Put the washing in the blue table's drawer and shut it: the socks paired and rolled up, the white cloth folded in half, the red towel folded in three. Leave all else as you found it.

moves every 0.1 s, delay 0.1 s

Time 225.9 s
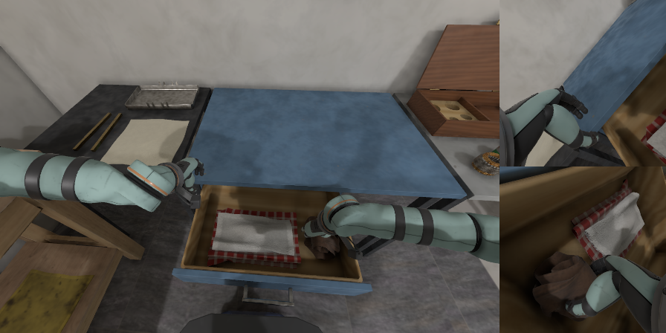C550 R554648302552584517415550516043t513512605i518567605m503567605e615575266 L463606324503599517484517403035t513484604i518437605m503436605e388544281 E502538

R495484500t500495500i500504500m500505500
R495484499i500503500
R496480495499501503500t500499500i500501500m500501500
R497471492498501510500i500499500
R499466488498502515500t500502500
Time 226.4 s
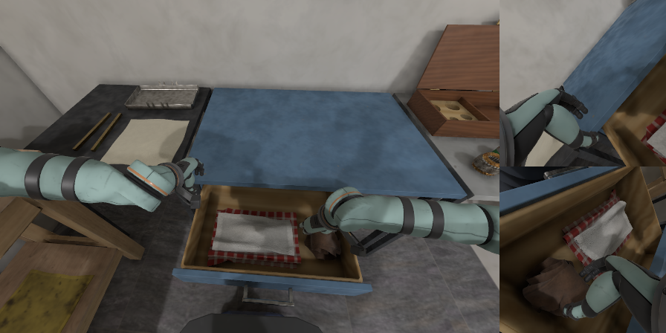C550 R551636300546587515412544516052t513507605i518572605m503572605e618569266 L463606324503599517484517403035t513484604i518437605m503436605e388544281 E502538

R500465485497502516500t500507500i500495500m500498500
R500468486497502515500t500501500i500499500m500499500
R500474489498502513500t500504500i500496500m500498500
R500482492498501509500t500500499i500499500m500498500
Rt500503500i500498500m500499500
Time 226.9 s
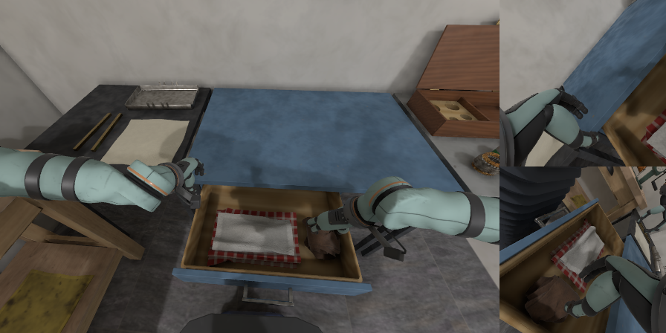C550 R550622294523597510404521517045t513511604i518568605m503570605e626557256 L463606324503599517484517403035t513484604i518437605m503436605e388544281 E502538

Rt500508499i500495500m500497500
Rt500499500i500500501m500498500
R500498499i500501500
R500498496500500502500t500498500i499500500
R500497489499499505500t500499500i500499499m500498500
